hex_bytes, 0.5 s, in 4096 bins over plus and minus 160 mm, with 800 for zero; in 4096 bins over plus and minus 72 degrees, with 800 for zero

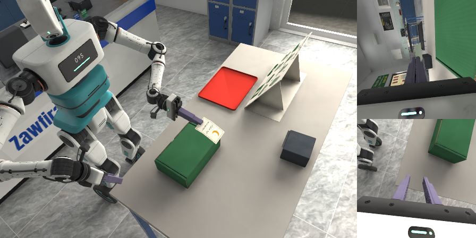R -365 898 484, 34 89 29, 87 -17 -47, 40. L -8 863 716, 81 17 -56, -14 99 9, 0. Base. Camera 1818, -9 75 65, 99 12 0

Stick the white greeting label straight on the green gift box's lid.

800800800800800800AFFC2699B5987F183E811FE0800800800
